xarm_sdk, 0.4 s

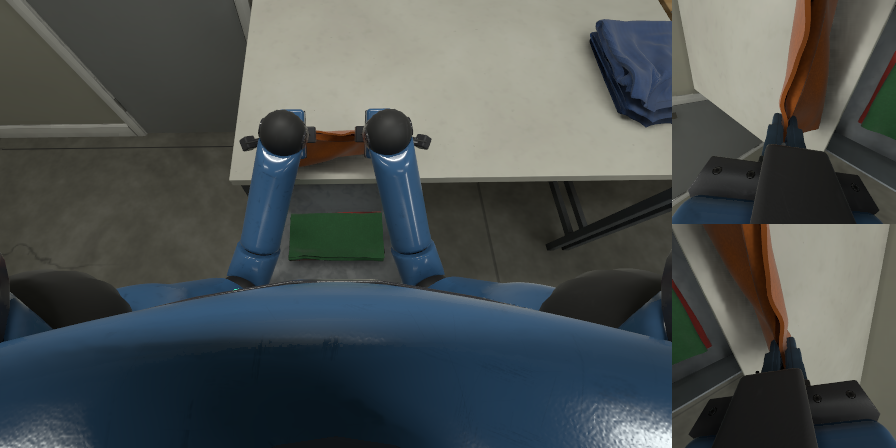R 538 -86 943, 60 1 -80, 80 1 60, 10. L 536 87 943, 60 0 -80, -80 -1 -60, 9. Base. Head 0 69. Camera 86 0 1525, 36 0 -93, 0 -100 0
right.set_servo_cartesian([538.0, -85.6, 943.2, 142.9, 0.0, 90.5])
right.set_gripper_position(89)
left.set_servo_cartesian([536.4, 87.0, 942.7, -143.0, -0.2, -89.7])
left.set_gripper_position(77)
base.move(0.0, 0.0, 0.0)
head.move(-0.1, 68.8)

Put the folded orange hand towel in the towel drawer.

right.set_servo_cartesian([492.8, -85.6, 936.6, 144.9, -0.2, 91.0])
right.set_gripper_position(50)
left.set_servo_cartesian([490.9, 87.1, 936.8, -144.9, -0.2, -89.3])
left.set_gripper_position(61)
base.move(0.0, -0.1, 0.0)
